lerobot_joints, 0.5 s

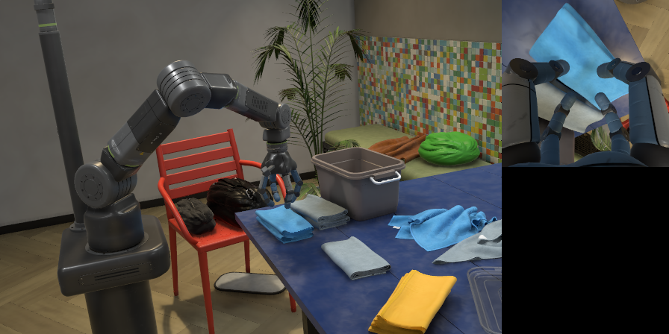R joints -139 -45 -114 103 134 -65 126, 496 73 846, 0 0 -100, -9 100 0, 54, tips 0 -38 146, 31 0 145, 0 31 145, -31 0 145. Camera 44 -1432 1400, 23 93 -27, 96 -26 -10
{"j1.pos": -139.4, "j2.pos": -45.3, "j3.pos": -113.8, "j4.pos": 102.6, "j5.pos": 133.9, "j6.pos": -64.7, "j7.pos": 126.2, "grip.pos": 36, "thumb_x.pos": 0.0, "thumb_y.pos": -38.3, "thumb_z.pos": 145.8, "index_x.pos": 31.2, "index_y.pos": 0.0, "index_z.pos": 145.2, "middle_x.pos": 0.0, "middle_y.pos": 31.2, "middle_z.pos": 145.2, "ring_x.pos": -31.3, "ring_y.pos": 0.0, "ring_z.pos": 145.2}

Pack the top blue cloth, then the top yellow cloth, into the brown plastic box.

{"j1.pos": -143.1, "j2.pos": -49.1, "j3.pos": -117.4, "j4.pos": 102.9, "j5.pos": 129.8, "j6.pos": -60.9, "j7.pos": 129.4, "grip.pos": 40, "thumb_x.pos": 0.0, "thumb_y.pos": -37.9, "thumb_z.pos": 146.4, "index_x.pos": 37.8, "index_y.pos": 0.0, "index_z.pos": 146.9, "middle_x.pos": 0.0, "middle_y.pos": 37.7, "middle_z.pos": 146.9, "ring_x.pos": -37.8, "ring_y.pos": 0.0, "ring_z.pos": 146.9}
